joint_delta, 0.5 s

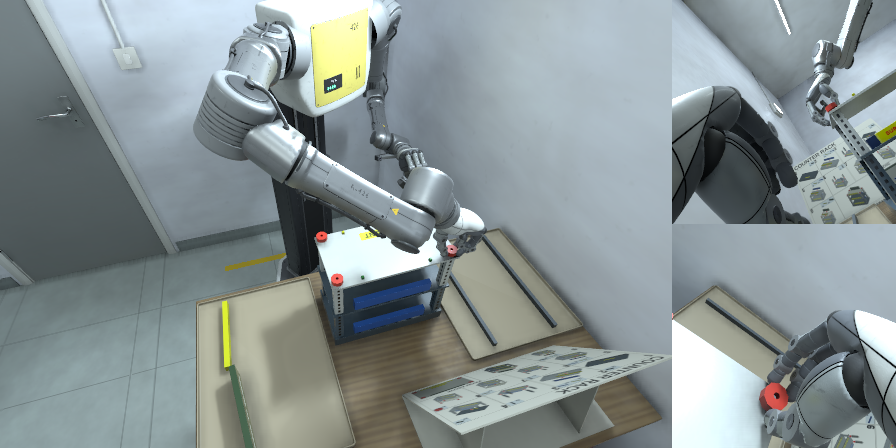R joints 84 65 -106 88 -45 29 128, 646 -199 276, 0 0 -100, 48 88 0, 19, tips 16 34 133, 29 72 136, 6 66 135, -11 47 60. L joints -26 30 -44 123 28 21 -25, 370 81 163, 74 -52 -42, -34 24 -91, 19, tips 12 -8 134, 22 -42 120, 5 -43 116, -11 -41 115. Torso joints 932. Base. Camera 825 -733 871, -50 50 -71, 72 70 -2

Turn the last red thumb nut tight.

R502500499500500501503517t499492501i497504499m501513500r500498508 L501500500499500500500500t500500500i500500500m500500500r500500500 B500500500
